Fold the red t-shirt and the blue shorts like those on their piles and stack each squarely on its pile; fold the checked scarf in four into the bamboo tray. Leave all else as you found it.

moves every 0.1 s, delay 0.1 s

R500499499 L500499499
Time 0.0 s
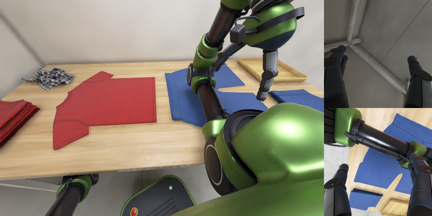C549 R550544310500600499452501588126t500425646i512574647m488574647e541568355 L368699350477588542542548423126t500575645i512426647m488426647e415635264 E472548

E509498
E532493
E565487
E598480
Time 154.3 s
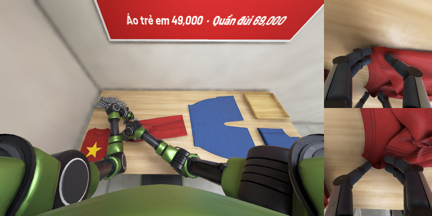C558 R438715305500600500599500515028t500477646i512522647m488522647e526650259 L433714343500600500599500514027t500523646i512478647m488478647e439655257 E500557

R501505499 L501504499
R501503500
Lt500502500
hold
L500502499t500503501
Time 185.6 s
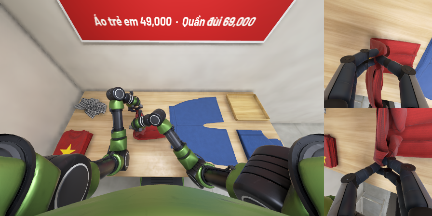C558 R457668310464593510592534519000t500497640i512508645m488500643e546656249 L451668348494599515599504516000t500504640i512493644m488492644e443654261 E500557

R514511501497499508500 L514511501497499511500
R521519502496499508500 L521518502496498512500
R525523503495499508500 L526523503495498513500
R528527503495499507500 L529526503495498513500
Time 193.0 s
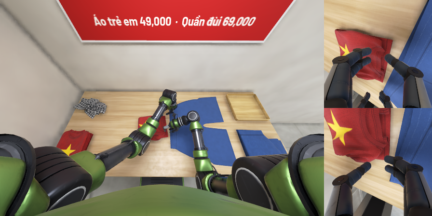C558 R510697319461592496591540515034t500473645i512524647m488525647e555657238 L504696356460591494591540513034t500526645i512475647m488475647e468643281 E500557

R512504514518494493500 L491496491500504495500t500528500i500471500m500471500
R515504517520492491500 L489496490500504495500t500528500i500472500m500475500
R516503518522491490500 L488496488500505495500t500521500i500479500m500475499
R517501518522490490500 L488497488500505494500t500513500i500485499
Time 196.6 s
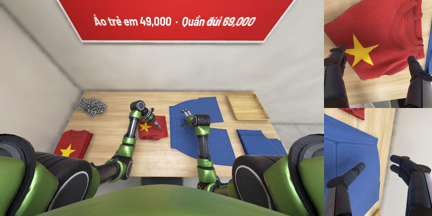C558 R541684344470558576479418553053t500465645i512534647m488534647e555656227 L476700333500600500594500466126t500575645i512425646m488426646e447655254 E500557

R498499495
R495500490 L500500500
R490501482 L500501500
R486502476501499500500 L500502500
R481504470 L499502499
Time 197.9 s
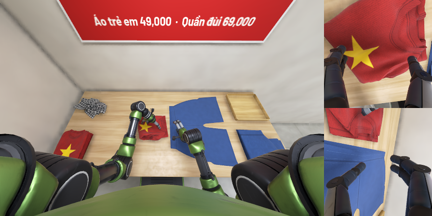C558 R525688322468557576478418552053t500465645i512534647m488534647e565650208 L476703333500600500594500466126t500575645i512425646m488426646e447655254 E500557

R469507474 L500504500
R468508476501498501500 L500505499
R466508477 L500505499
R463508478501498501500 L500505499
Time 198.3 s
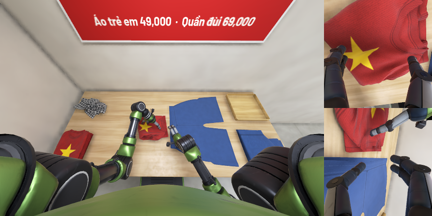C558 R515691314467556576478417551053t500465645i512534647m488534647e575649207 L476705334500600500594500466126t500575645i512425646m488426646e447655255 E500557

R460508478 L500505499
R457508479501498501500 L500505500
R456509480501498501500 L499506500
R456510482501498501500 L499506500
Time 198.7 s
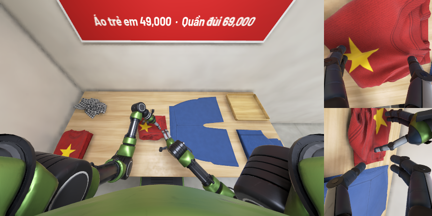C558 R503693307465555576477416550053t500465645i512534647m488534647e581649215 L476706334500600500594500466126t500575645i512425646m488426646e447655254 E500557

R458511484501498501500 L499507499
R463513487 L500507499
R469515490501498501500 L500507499
R476518495 L500507499
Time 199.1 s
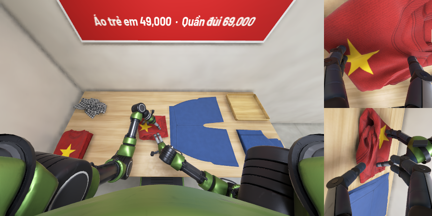C558 R490697302464553576477415548053t500465645i512534647m488534647e580652225 L476709334500600500594500466126t500575645i512425646m488426646e447655254 E500557

R483521498 L500507499
R489521501500499500500 L500506499
R494519502 L500504499
R497512501 L500502499
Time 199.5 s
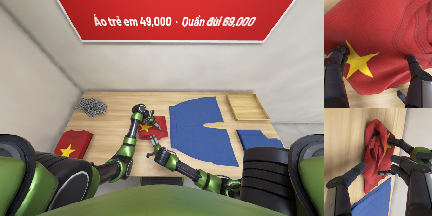C558 R483703301463553577477415547053t500465645i512534647m488534647e577653229 L476711334500600500594500466126t500575645i512425646m488426646e447655254 E500557

L500501499
R499502500
hold
hold
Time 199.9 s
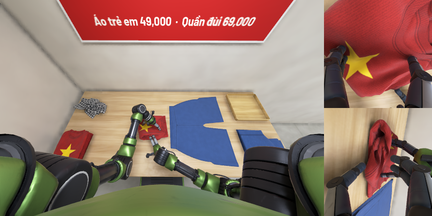C558 R483706302462553576477415547053t500465645i512534647m488534647e576654229 L476712334500600500594500466126t500575645i512425646m488426646e447655254 E500557

R500500499
hold
hold
R501500499
L501500500
R501500499
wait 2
L500499499
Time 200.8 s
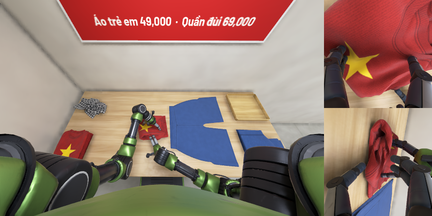C558 R483707302462553576477415547053t500465645i512534647m488534647e576654229 L477712334500600500594500466126t500575645i512425646m488426646e447655254 E500557

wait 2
L500501499
L500502499
L500503499
Li500501500
L500502499
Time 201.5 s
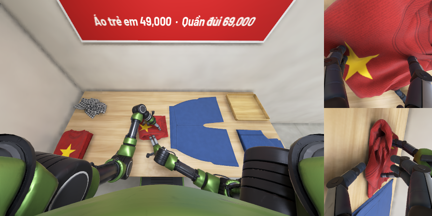C558 R483707302462553576477415547053t500465645i512534647m488534647e576654229 L477712334500600500594500466126t500575645i512425646m488426646e447655254 E500557

L500503499
hold
hold
hold
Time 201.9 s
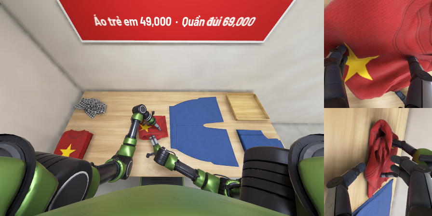C558 R483707302462553576477415547053t500465645i512534647m488534647e576654229 L477713334500600500594500466126t500575645i512425646m488426646e447655254 E500557

hold
hold
Li500502501
hold
hold
hold
Li500502501
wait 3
Li500502501
hold
hold
R504499500499502500500t500504500i500496500m500496500 L500498499t500495501i500506501m500505501
R508498501497504501500t500505500i500495500m500495500 L500495499t500487500i500513500m500513500
R514496502494507501500t500505500i500495500m500495500 L500491500500499500500i500512500
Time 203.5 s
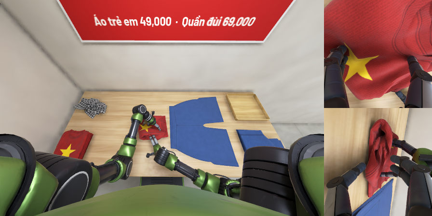C558 R483707302463553576477415548050t500466645i512533647m488533647e576654229 L477713334500600500594500466126t500573646i512428647m488428647e447655254 E500557

R519495503492510502500t500505500i500495500m500495500 L501487500t500490499i500511499m500511499
R523493503490513503500t500505500i500495500m500495500 L501483500500499500500t500489500i500511500m500511500
R527492503488515504500t500508499i500494499m500494499 L502481501500499500500t500488500i500511500m500512500
R528490501487515504500t500502500i500497500m500497500 L502481501500498500500t500488500i500512500m500512500
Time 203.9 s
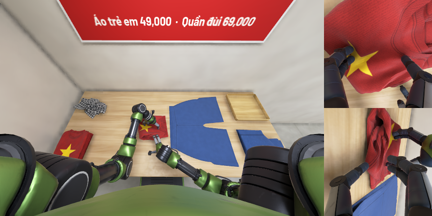C558 R489705303470559575485420558038t500472645i512527647m488527647e576653227 L477709334500600500594500467098t500558646i512443647m488443647e447655254 E500557

R528489500486516504500t500510497i500492498m500492498 L502482502t500489500i500511500m500512500
R527488499486516505500t500499500i500501500m500500501 L502485502500498500500t500488500i500512500m500512500
R526488498486516505500i500501500m500501500 L503488503500497500500t500488500i500512500m500512500
R524487497487516506500 L503491504500496500500t500488500i500512500m500512500
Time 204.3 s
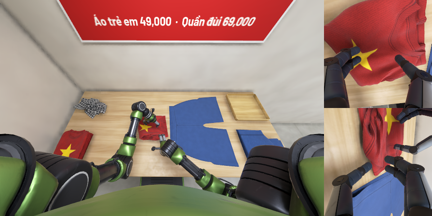C558 R499702303480569569500429571028t500478644i512523646m488523646e576653223 L477704335500600500595500469070t500544646i512456647m488458647e447655255 E500557

R523487496487516506500t500497501m500502500 L504493504500495500500t500488500i500512500m500512500
R522486495487516507500 L505494505500495500500t500488500i500512500m500512500
R521486494487516507500 L506495506500494500500t500494499i500505499m500505499
R518486494487516507500 L507495507500494500500t500481494i500515496m500515496
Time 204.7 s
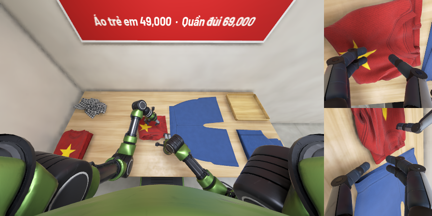C558 R506698302486578561518441579034t500474645i512525646m488525646e574652218 L479702336500600500597500474042t500530646i512470647m488471647e447655256 E500557

R516488493487516507500 L507496508500494500500t500498500i500501500m500501500
R513490493487516507500 L508496509500494500500t500488497i500509498m500509498
R510493493488516508500 L508496510500494500500t500506503i500498502m500497502
R506496495489517507500 L509496510501494499500
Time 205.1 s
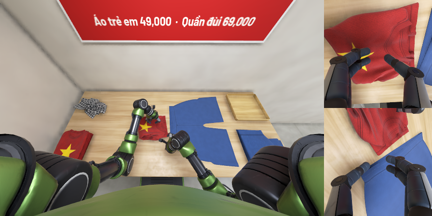C558 R511695300490585551537455582034t500474645i512525646m488525646e572652216 L481701339500600499598500481025t500520643i512477645m488478645e448654258 E500557

R504498496489518507500 L509497510501494499500
R501499499489518506500 L509497511501494500500
R498500501490518506500 L509497511500494500500
R496501505490518505500 L510497512500494500500
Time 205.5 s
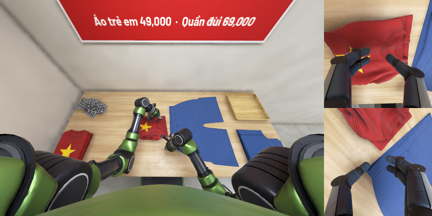C558 R512694299492590542555468577034t500474645i512525646m488525646e569652215 L484700343500600500599500487033t500526646i512475647m488475647e449654261 E500557

R495501507490518505500 L510498511500493500500
R494501510490518505500 L509498511500493500500
R493502511490519505500 L509498510500493500500
R492503513490519504500 L508499510501494500500
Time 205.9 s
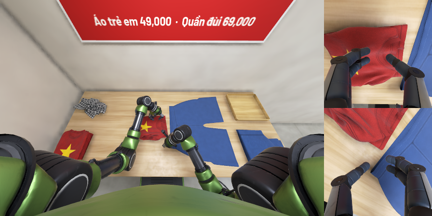C558 R511695301495594533571480567034t500474645i512525646m488525646e566654219 L487699347500600500600500495033t500526646i512475647m488475647e450653264 E500557

R490503515489519504500 L508500509501494500500
R490504516489519503500 L508501509500494500500
R489505518489519503500 L508501510500494500500
R489506518490519502500 L508501510500494500500
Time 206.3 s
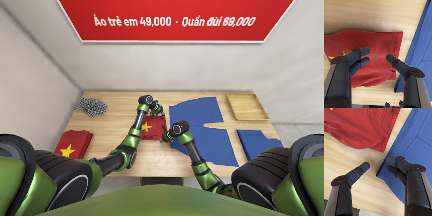C558 R508696306498597523585490553034t500474645i512525646m488525646e562655225 L490699350500600500600500501033t500526646i512475647m488475647e451652266 E500557

R488507519490519502500 L508502509500494500500
R487508519490519502500 L508503509501494499500
R487508520490518501500 L508504509501494499500
R487508519490517501500 L507504508501494500500
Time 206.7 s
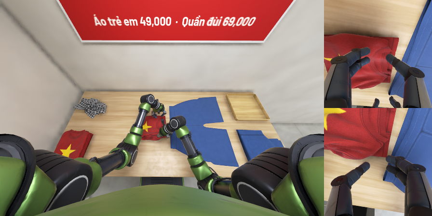C558 R504699312499599511594497534034t500474645i512525646m488525646e558656233 L492700353500600500600500508033t500526646i512475647m488475647e452651269 E500557

R488507517491515501500 L506504507500495500500
R491506513493513501500 L505503506500496500500
R493505510495510500500 L504502504500497500500
R496503505497506500500
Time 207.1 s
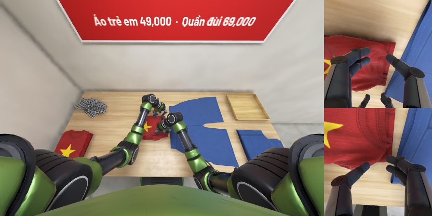C558 R501701317500600502598500519034t500474645i512525646m488525646e554657241 L494702356500600500599500514033t500526646i512475647m488475647e453650270 E500557

hold
R499500500
hold
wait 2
R501501499 L500502499
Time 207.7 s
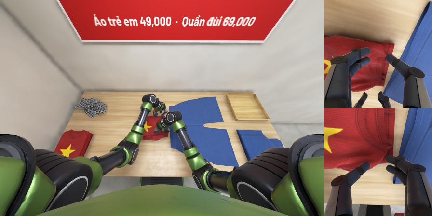C558 R500702318500600500599500515034t500474645i512525646m488525646e553657243 L494702356500600500599500515033t500526646i512475647m488475647e454650271 E500557

R502503498 L500504499
R504507498 L501506498
R505509497 L502509497
R506512497501500500500 L502511497
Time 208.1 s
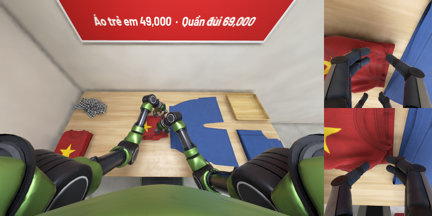C558 R500703318500600500599500515034t500474645i512525646m488525646e553657243 L495703356500600500599500515033t500526646i512475647m488475647e454650271 E500557

R505514497 L502514497
R504516498 L501515498
R502517499 L500516498
R501516499 L500516499
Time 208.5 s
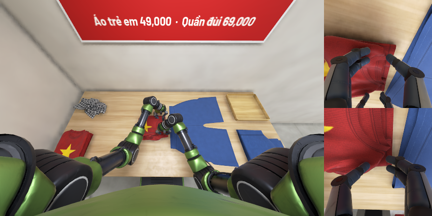C558 R502708317500600500599500515034t500474645i512525646m488525646e554657241 L495708356500600500599500515033t500526646i512475647m488475647e454650270 E500557

R500514499 L500514499
R500511500 L500511500
R499508499 L500508499t500499500i500501500
R499505499t500506498i500496499m500496499 L499505499t500495498i500504499m500504499
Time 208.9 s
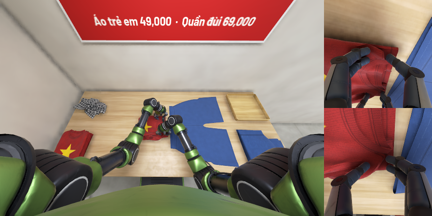C558 R502712317500600500599500515034t500474645i512525646m488525646e554657241 L495712356500600500599500515033t500526646i512475647m488475647e454650270 E500557

R497503499t500516495i500488497m500488497 L497503499t500496500i500503500m500503500
R497501499t500526489i500480493m500480493 L496502499t500490497i500507498m500508498
R496500499t500528486i500477491m500477491 L496501499t500480492i500516495m500516495
R497500499t500521489i500481493m500481493 L496501499t500470484i500524490m500524490
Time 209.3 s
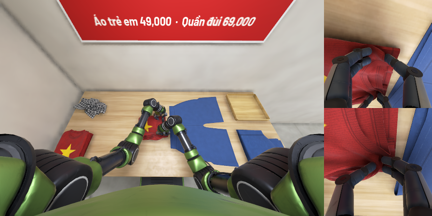C558 R501714317500600500599500515003t500492639i512512642m488512642e554657241 L494713356500600500599500515022t500519644i512480645m488480646e454650270 E500557

R497500499t500510496i500489497m500489497 Lt500475487i500521492m500521492
R497500499t500504501i500494500m500494500 L497500498t500485493i500515495m500515495
R496500498t500503502 L497500498t500488495m500512496
R496500498t500503501i500496499m500496499 L496500498t500486494i500515495m500513495
